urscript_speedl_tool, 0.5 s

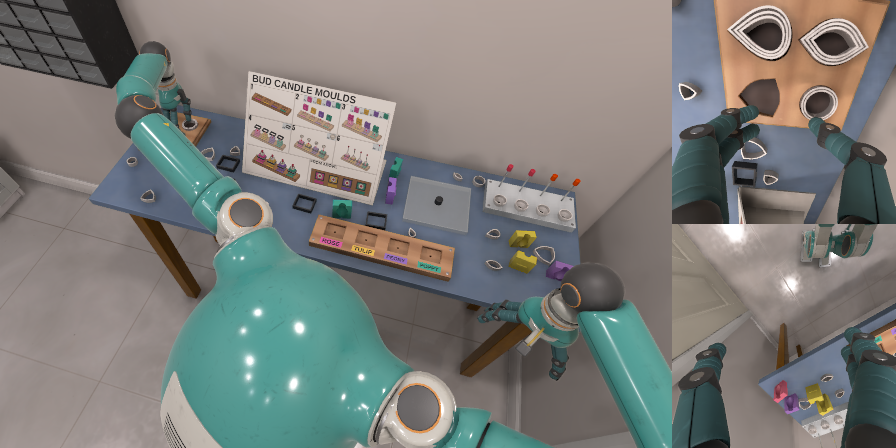R 359 718 224, 0 100 0, -68 0 74, 126, tips 0 -75 146, 12 74 147, -12 74 147. L -451 864 939, 2 100 0, 19 0 98, 55, tips 0 36 146, 12 -35 146, -12 -35 147. Base. Camera 929, 2 83 56, 100 -3 0

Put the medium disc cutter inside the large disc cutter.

speedl(in_tool([0.000, 0.000, 0.000, 0.00, 0.00, 0.00]), a=5) # right
rq_move(0) # right
set_thumb([0.000, 0.000, 0.000]) # right
set_index([0.000, 0.000, 0.000]) # right
set_middle([0.000, 0.000, 0.000]) # right
speedl(in_tool([0.000, 0.000, 0.000, 0.00, 0.00, 0.00]), a=5) # left
rq_move(144) # left
set_thumb([0.000, 0.000, 0.000]) # left
set_index([0.000, 0.000, 0.000]) # left
set_middle([0.000, 0.000, 0.000]) # left
set_base([0.134, -0.146, 0.000])
